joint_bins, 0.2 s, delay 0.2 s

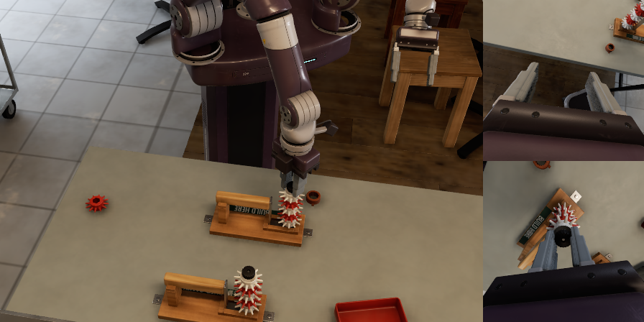R joints -13 29 28 89 0 34 79, 461 -98 1019, 0 0 -100, 92 39 0, 25. L joints 59 -18 55 123 -107 -46 -152, 298 286 1099, 60 -33 -73, -47 -88 0, 76. Torso joints 826. Base. Camera 1273 -517 2001, -66 24 -71, 34 94 1

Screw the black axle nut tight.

127 129 128 127 126 129 210 0 128 128 128 128 128 128 128 207 128 128 128 128
